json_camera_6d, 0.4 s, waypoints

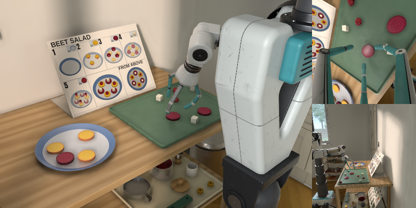R 69 2 1261, -24 61 76, 46 76 -46, 77, tips 0 -45 199, 39 22 199, -39 23 199. Base. Camera 686, 2 -87 -49
{"arm": {"position": [0.069, 0.002, 1.261], "rotation": [0.852, -0.239, 0.466, 0.464, 0.758, -0.459], "gripper": 0.077, "thumb": [0.000, -0.045, 0.199], "index": [0.039, 0.022, 0.199], "middle": [-0.039, 0.023, 0.199]}, "base": [0.000, 0.000, 0.000]}

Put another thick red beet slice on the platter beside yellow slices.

{"arm": {"position": [0.059, 0.027, 1.294], "rotation": [0.852, -0.238, 0.466, 0.463, 0.757, -0.461], "gripper": 0.078, "thumb": [0.000, -0.044, 0.199], "index": [0.038, 0.022, 0.199], "middle": [-0.038, 0.022, 0.199]}, "base": [0.000, 0.000, 0.000]}
